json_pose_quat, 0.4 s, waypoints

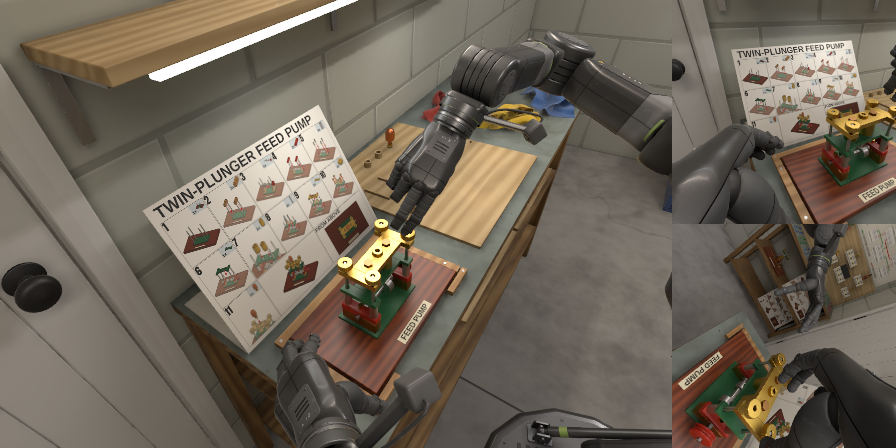R 477 -123 210, 38 -5 -92, 20 98 2, 60, tips 15 9 124, 24 86 125, 6 83 125, -10 40 66, -21 39 59. L 519 138 152, -13 -60 -79, -89 43 -18, 96, tips 15 12 123, 21 -106 124, 4 -106 125, -13 -107 122, -28 -104 102. Base. Camera 426 362 610, 26 -71 -65, -96 -28 -8
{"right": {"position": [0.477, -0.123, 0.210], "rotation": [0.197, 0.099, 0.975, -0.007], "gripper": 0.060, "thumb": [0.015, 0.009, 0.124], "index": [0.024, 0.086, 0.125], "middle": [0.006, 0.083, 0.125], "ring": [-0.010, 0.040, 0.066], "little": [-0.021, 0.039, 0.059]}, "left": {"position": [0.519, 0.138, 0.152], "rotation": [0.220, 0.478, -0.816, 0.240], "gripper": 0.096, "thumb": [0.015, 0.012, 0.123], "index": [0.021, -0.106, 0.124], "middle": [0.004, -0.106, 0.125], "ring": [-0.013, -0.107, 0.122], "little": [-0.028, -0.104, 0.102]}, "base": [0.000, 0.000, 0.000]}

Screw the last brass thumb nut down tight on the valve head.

{"right": {"position": [0.477, -0.122, 0.204], "rotation": [0.136, 0.005, 0.991, 0.009], "gripper": 0.036, "thumb": [0.015, 0.019, 0.124], "index": [0.024, 0.072, 0.125], "middle": [0.006, 0.070, 0.125], "ring": [-0.010, 0.040, 0.065], "little": [-0.021, 0.039, 0.060]}, "left": {"position": [0.519, 0.139, 0.152], "rotation": [0.220, 0.479, -0.816, 0.239]}}
